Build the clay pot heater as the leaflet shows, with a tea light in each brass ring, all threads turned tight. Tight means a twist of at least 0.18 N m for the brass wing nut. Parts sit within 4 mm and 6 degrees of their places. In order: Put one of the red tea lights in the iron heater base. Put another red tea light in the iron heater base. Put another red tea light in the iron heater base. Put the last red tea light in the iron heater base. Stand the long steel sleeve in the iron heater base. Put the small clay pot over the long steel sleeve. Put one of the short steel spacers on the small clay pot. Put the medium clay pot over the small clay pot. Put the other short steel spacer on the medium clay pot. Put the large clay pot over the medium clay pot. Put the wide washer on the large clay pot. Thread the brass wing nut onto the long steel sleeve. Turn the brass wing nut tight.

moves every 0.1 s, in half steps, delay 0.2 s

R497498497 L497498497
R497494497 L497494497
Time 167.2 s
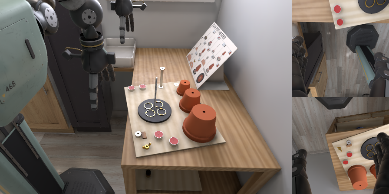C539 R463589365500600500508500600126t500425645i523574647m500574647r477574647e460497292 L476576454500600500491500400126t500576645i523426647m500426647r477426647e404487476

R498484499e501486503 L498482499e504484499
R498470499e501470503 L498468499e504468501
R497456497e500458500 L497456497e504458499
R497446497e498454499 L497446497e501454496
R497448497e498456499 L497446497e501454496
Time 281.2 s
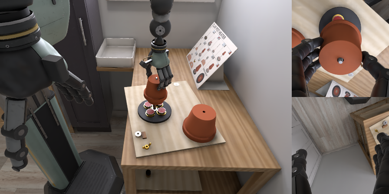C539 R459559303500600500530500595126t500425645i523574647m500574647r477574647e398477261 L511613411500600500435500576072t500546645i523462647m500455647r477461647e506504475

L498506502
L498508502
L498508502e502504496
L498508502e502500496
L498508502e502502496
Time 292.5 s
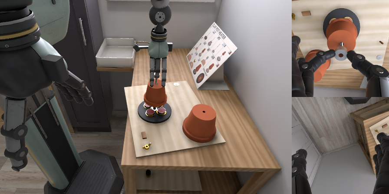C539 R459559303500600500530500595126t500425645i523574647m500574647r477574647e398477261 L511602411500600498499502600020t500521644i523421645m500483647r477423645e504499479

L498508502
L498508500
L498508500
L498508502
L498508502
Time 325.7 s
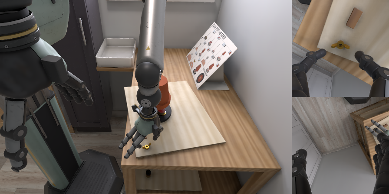C539 R459559302500600500530500595126t500425645i523574647m500574647r477574647e399477261 L501647356499600500585500552054t500537645i523398629m500465646r477398629e504526413

L498510504
L498510502500502498500
L498508502t500498500m500502500
L498508502t500495500m500505500
L498510504t500492500m500508500
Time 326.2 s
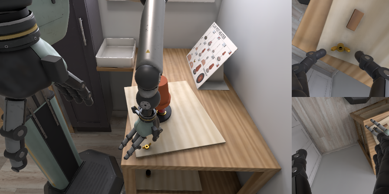C539 R459559302500600500530500595126t500425645i523574647m500574647r477574647e399477261 L500650356500600500586500552053t500537645i523398629m500465646r477398629e504528412

L498510504t500489500m500510500
L500508502t500497499m500504499
L500504502t500494499i500504504m500509498r500504504
Lt500492498i500506505m500513496r500506505
Li500506505m500513497r500506505
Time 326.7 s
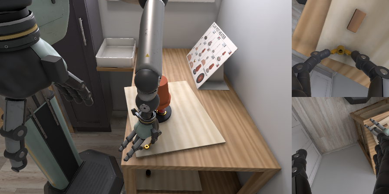C539 R459559302500600500530500595126t500425645i523574647m500574647r477574647e399477261 L500652356500600500586500552038t500529645i523398629m500473646r477398629e503530412

Lt500492498i500506505r500506505
L500496504i500506505r500506505
L500478504t500491498i500507505r500507505
L500454504
L499424510498498500500
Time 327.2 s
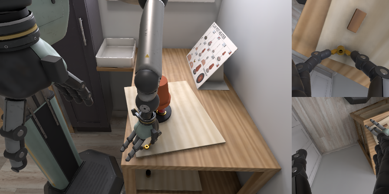C539 R459559302500600500530499595126t500425645i523574647m500574647r477574647e399477261 L500652356500600500586500552035t500528644i523406637m500475646r477406637e504529413

Re504502500 L502402518t500492498i500504502r500504502e515428532
L507386533500496500500i500504503r500504503e514416542
L510382545i500505503r500505503e514412560
L512388559500494502500
L517394574502492502500i500500499r500500499
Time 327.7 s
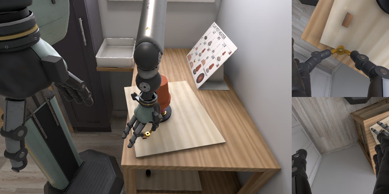C539 R459559302500600501530499595126t500425645i523574647m500574647r477574647e399477261 L502628361501600499585500553035t500528644i523413641m500475646r477413641e508509424

L519406588502492502500i500500499r500500499
L520418598500492500500i500502501r500502501
L522434607500490500500i500505503r500505502e489452609
L523448613502490502500e483462611
L519466608502492502500e481480609
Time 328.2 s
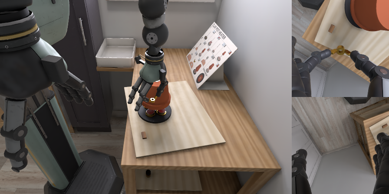C539 R459559302500600501530499595126t500425645i523574647m500574647r477574647e399477260 L507603383501600499581500559035t500528644i523417643m500475646r477417643e508493452

L516484598500494500500i500501500r500503501e481496593
L515502574500496500500e486504565
L509512547
L502510522i500502500
L497502506502500500500
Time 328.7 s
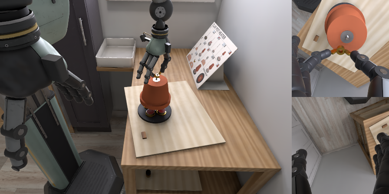C539 R459559303500600500530500595126t500425645i523574647m500574647r477574647e399477260 L512598408500600499577501564035t500528644i523421645m500475646r477422645e503491474

L498498500
hold
hold
L496500504
L495502506
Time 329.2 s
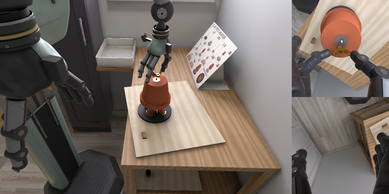C539 R459559302500600500530500595126t500425645i523574647m500574647r477574647e399477260 L512598409500600500577500564035t500528644i523423645m500475646r477423645e503491474

L495504508
L493504507
L493504505
L496504504
L498506504
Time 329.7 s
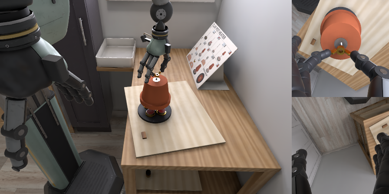C539 R459559303500600500530500595126t500425645i523574647m500574647r477574647e399477260 L511599410500600500577500564035t500528644i523423645m500475646r477423645e503492475

L498508502
L498508502
L498506502
L498506502
L498506502
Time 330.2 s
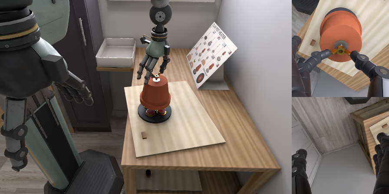C539 R459559303500600500530500595126t500425645i523574647m500574647r477574647e399477260 L511602411500600500577500564035t500528644i523423645m500475646r477423645e503493475

hold
hold
L498500502500520500500
L498500502500544500500
L498500500500568500500e502506498
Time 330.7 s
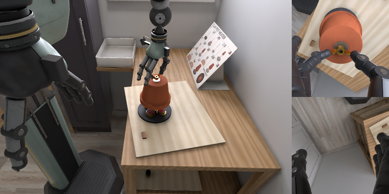C539 R459559303500600500530500595126t500425645i523574647m500574647r477574647e399477260 L511603411500600500578500562035t500528644i523423645m500475646r477423645e504494475

L498500500500588500500
L498500502498598500500
L498500502498598500500
L498500502500600500500
L496500502500598500500e504510500
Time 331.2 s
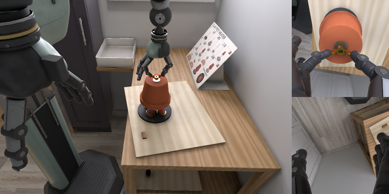C539 R459559303500600500530500595126t500425645i523574647m500574647r477574647e399477260 L511603411500600499600500493035t500528644i523423645m500475646r477423645e503494475

L496500502500600500500
L498500502500598500500
L498500502500598500500
L496500502500600500500e502508502
L496500502498600500500
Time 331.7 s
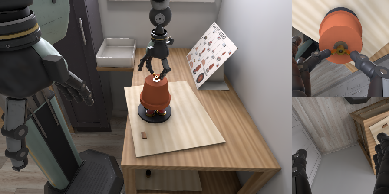C539 R459559303500600500530500595126t500425645i523574647m500574647r477574647e399477260 L511603411500600500555500417035t500528644i523423645m500475646r477423645e504493474

L498500502498598500500
L498500502500600500500
L496500502500598500500e502502496
L498500502500598500500e504512504
L498500502500594500500
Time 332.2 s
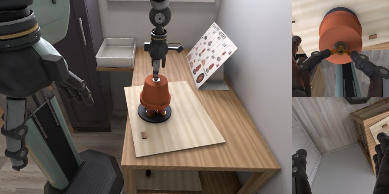C539 R459559303500600500530500595126t500425645i523574647m500574647r477574647e399477260 L511603411500600500467500406035t500528644i523423645m500475646r477423645e504494475

L498500502500558500500
L498500502500520500500
hold
hold
L498498502t500494499m500510498
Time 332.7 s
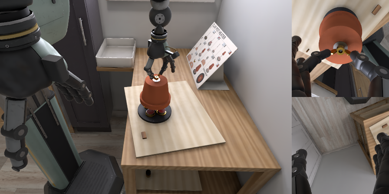C539 R459559303500600500530500595126t500425645i523574647m500574647r477574647e399477260 L511603411500600500423500437035t500528644i523423645m500475646r477423645e504494475

Lt500498500m500503500
L496498502t500501500m500499500
L496498504500496500500
L491500509500484500500t500501500
L483504512500470502500t500501500m500499500
L472502503498462500500t500504500i500497499m500497500r500497499
L469500491500460500500t500505500i500489495m500494500r500489495
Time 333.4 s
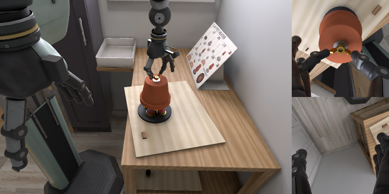C539 R459559302500600500530500595126t500425645i523574647m500574647r477574647e399477260 L510603412500600500428500430038t500529645i523423645m500473646r477423645e504495477

L484498482500460500500i500483491r500486492
L504498478500460500500t500503500i500484490r500486492e507498475
L526500480500460500500i500487491r500487491
L538500484500460500500i500490493r500490492
L536498479500462500500i500493495r500492494
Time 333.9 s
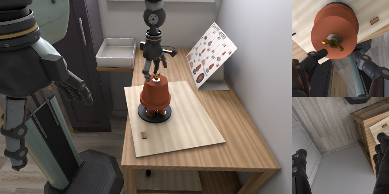C539 R459559303500600500530500595126t500425645i523574647m500574647r477574647e399477260 L507603408500600500459500409048t500534645i523406636m500467646r477408637e505496473

L531498473500462498500r500495496
L519500468500462498500i500499499
L506500464500462500500i500499499r500499499
L491498471500460500500m500503500
L480498480500460498500m500505500
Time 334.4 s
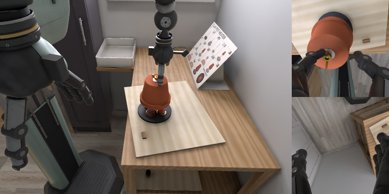C539 R459559303500600500530500595126t500425645i523574647m500574647r477574647e399477260 L515603402500600500494500400052t500534645i523398630m500464647r477398630e507498466

L472498495500462498500m500506500
L471500511500462500500m500506499
L477500526498460500500
L486500537500460500500m500501500e494504536
L502500544500460500500m500497501e492504539
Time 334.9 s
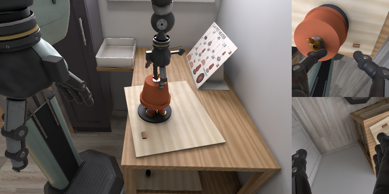C539 R459559302500600500530500595126t500425645i523574647m500574647r477574647e398477260 L511603399500600500531500405045t500534645i523398629m500471646r477397629e508500467

L516502544500462500500m500495501e490502535
L528502539500460500500m500493501e491504531
L540500526500462500500m500493501
L545500514500460500500m500494501
L540500500500462500500
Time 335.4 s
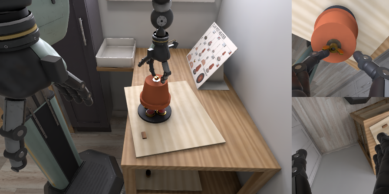C539 R459559302500600500530499595126t500425645i523574647m500574647r477574647e399477260 L514603409500600500564500423047t500534645i523398629m500469646r477397629e505501476

L531498487500462500500
L520498478500462498500m500503500
L507498475500462498500m500505499
L492498475500462500500m500507499
L478498482500460500500m500507499
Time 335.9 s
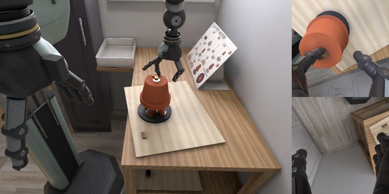C539 R459559303500600500530500595126t500425645i523574647m500574647r477574647e399477261 L523604407500600500587500451055t500534645i523398629m500461647r477397629e507503472

L469498493500460500500m500506500
L463500510500460500500
L463502525500460500500e494502523
L472502539500462500500m500496501
L483500547500462500500m500494501
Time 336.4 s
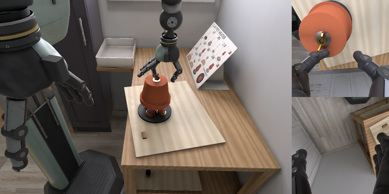C539 R459559302500600500530499595126t500425645i523574647m500574647r477574647e398477260 L517604405499600500599500486043t500534645i523398629m500473646r477397629e507505474

L497500550500460500500m500493501e484490539
L509500547500460500500m500494500e485484533
L522498538500462500500m500496500
L530498525500462500500m500499500
L531500509500460500500m500502500
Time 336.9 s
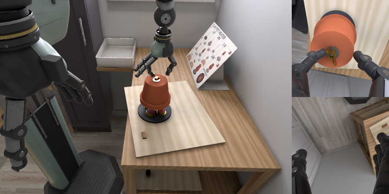C539 R459559302500600500530500595126t500425645i523574647m500574647r477574647e399477260 L516604416500600500597501523052t500534645i523398629m500464647r477397629e503503484

L526500497500462498500m500505499
L518498484502462498500m500507499
L507498473500460498500
L489498469500460500500m500504500
L477498472500460500500m500503500e508498481
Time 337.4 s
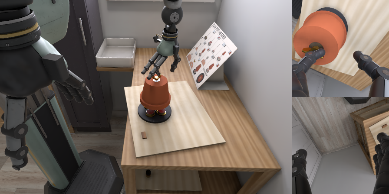C539 R459559303500600500530500595126t500425645i523574647m500574647r477574647e399477261 L522604417500600500583500556051t500534645i523398629m500465646r477397629e504505482

L461500484500460500500
L452500497500460498500m500497501
L452500513500462498500m500495501e495490510
L455500526500462500500m500495501e490484517
L466498535500462502500m500495501e487496529
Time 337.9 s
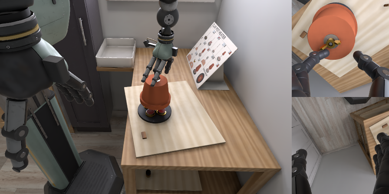C539 R459559302500600500530500595126t500425645i523574647m500574647r477574647e399477260 L515604413500600500556500583045t500534645i523398629m500471646r477397629e504504481

L478500542500460502500e484508537
L494500540500460500500e485508535
L507500535500462500500e485504527
L518500524500462500500m500504499
L523498510500460500500m500505499
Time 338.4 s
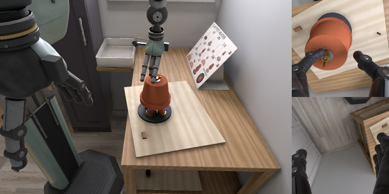C539 R459559302500600500530500595126t500425645i523574647m500574647r477574647e399477260 L509604422500600500523500597054t500534645i523398629m500462647r477397629e500504490

L523498494502460500500m500506499
L522500480502460500500m500506499
L511500467500460498500
L498500462500460498500t500499500m500501500
L479500464500462500500t500495500m500501501
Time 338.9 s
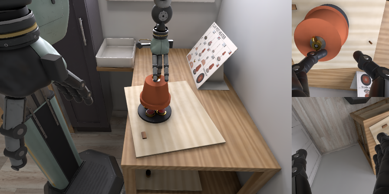C539 R459559303500600500530500595126t500425645i523574647m500574647r477574647e399477261 L514604421499600500486500599045t500534645i523398629m500471646r477397629e501505487

L469498469500464500500t500492500m500504501
L476498478500478500500t500489500m500506501
L489498487500492500500t500490500m500504501
L497498492t500495500m500504500e505496488
L499500494m500499500e503492486
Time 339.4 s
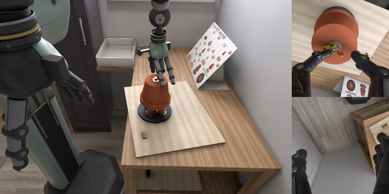C539 R459559303500600500530500595126t500425645i523574647m500574647r477574647e399477260 L510604413500600500458500591030t500526645i523398629m500478646r477397629e504506481

L499500494t500497499i500501501m500505499r500501501e503496490
L499498492t500494498i500505504m500509497r500506505
L501498492t500492498i500506505m500512497
L499500494t500493498i500506505m500510497r500506505
L498498498t500502501i500496497m500494502r500496497
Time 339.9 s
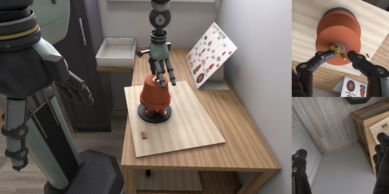C539 R459559303500600500530500595126t500425645i523574647m500574647r477574647e399477260 L511604411500600500458500591017t500520644i523400632m500485645r477400631e505505479

Lt500504502m500490503
Lt500506503m500489504
Lt500503501m500495501r500498498
Lm500499500
Lm500502499
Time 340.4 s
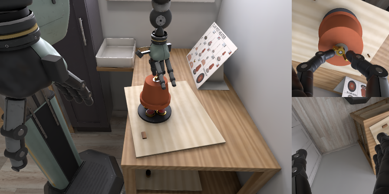C539 R459559303500600500530500595126t500425645i523574647m500574647r477574647e399477260 L511604411500600500458500591023t500521645i523398630m500480647r477398630e505505479

Lr500498498
L500500504
hold
hold
hold
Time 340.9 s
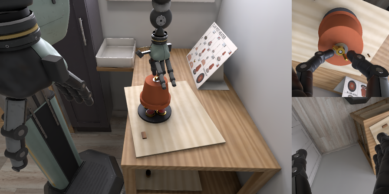C539 R459559302500600500530500595126t500425645i523574647m500574647r477574647e399477260 L511604411499600500458500591022t500521645i523398630m500481647r477399631e505505479

L498498500500524500500
L498498500500550500500
L498498502500576500500
L498500502500592500500t500499500e501488494
L498500502498600500500
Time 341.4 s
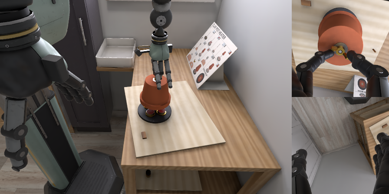C539 R459559302500600500530500595126t500425645i523574647m500574647r477574647e399477260 L511604411499600500491500600023t500521645i523398629m500481647r477399631e505505478

L498498502498602500500
L498498502500602500500e501486492
L498500502500604500500
L498500502500604500500
L496498502500604500500m500501500e499486492
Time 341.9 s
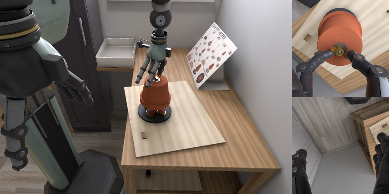C539 R459559303500600500530500595126t500425645i523574647m500574647r477574647e399477260 L511604411500600500575500566023t500521645i523398629m500480647r477399631e505501477

L496498502500604500500
L498500502500600500500
L498500504500588500500m500502500e501490494
L498498504500574500500
L498500504500568500500
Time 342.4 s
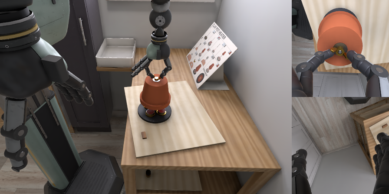C539 R459559302500600500530500595126t500425645i523574647m500574647r477574647e399477260 L511604411500600500598500481023t500521645i523398629m500480647r477399631e505498476

L498500504500566500500t500498500
L498500504500566500500e499488494
L498500504500564500500m500502499
L498500504500548500500t500497499
L498500504500532500500t500496499
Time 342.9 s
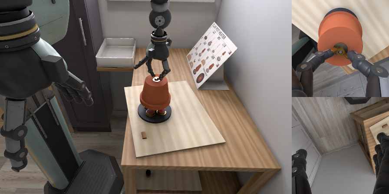C539 R459559302500600500530500595126t500425645i523574647m500574647r477574647e399477260 L511604411501600500569500428024t500522646i523398629m500481647r477399631e504496475

L498500504500524500500
L498500504500522500500
L498500504500524500500t500495499
L498500504500524500500
L498500504500524500500
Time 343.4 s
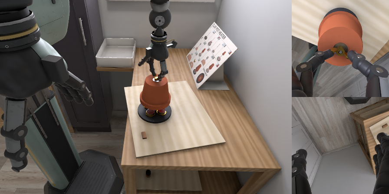C539 R459559302500600500530500595126t500425645i523574647m500574647r477574647e399477260 L511604411501600500550500414024t500522645i523398629m500481647r477399631e504495475

L498500504500522500500t500495498
L498500504500524500500m500503499
L498500504500524500500t500494498
L498498504500524500500e502508502
L498498504500524500500
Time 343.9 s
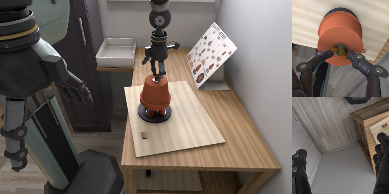C539 R459559302500600500530500595126t500425645i523574647m500574647r477574647e399477260 L511605411500600500532500405024t500522645i523398629m500480647r477399631e504495475

L498498502500500500500
L498498502
Lt500493498
Lm500504499
hold
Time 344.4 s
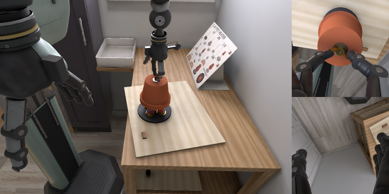C539 R459559302500600500530500595126t500425645i523574647m500574647r477574647e399477260 L511604411500600500528500404023t500521645i523398629m500480647r477399631e504496475

L498498504500500500500t500495498m500503499
L498498504500486500500t500499498m500499499
L498498504500468500500t500504498m500494499e500500498
L498484504500472500500t500509499m500489500
L498464502500488500500t500514500m500486500
L498442500t500516501m500486500
L498422500t500513501m500489500
